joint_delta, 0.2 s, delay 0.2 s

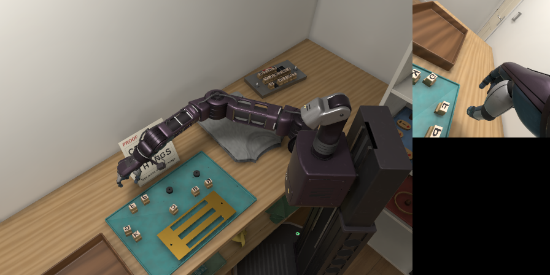R joints 92 22 -90 70 72 -50 28, 667 -9 160, 13 6 -99, 88 45 15, 25, tips 13 13 104, 13 65 105, 5 37 62, -8 34 55, -18 32 50. Torso joints 592. Base. Camera 384 696 1246, 1 -65 -76, -100 -3 1

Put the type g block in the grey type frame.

R426345456360420582559501t500500500i500501500m500500500r500500500l500500500 T501 B500500500
